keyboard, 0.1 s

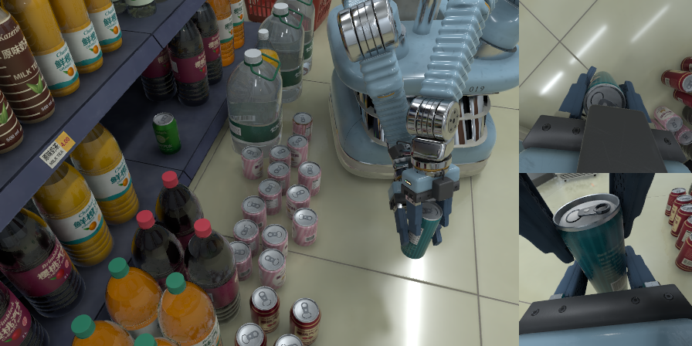R 312 735 517, -1 31 -95, -100 1 2, 55. L 317 685 519, 11 94 -32, -94 0 -33, 53. Camera 950, -2 71 70, 100 3 0

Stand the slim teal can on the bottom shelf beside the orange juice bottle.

R> d1 x5 L> z15
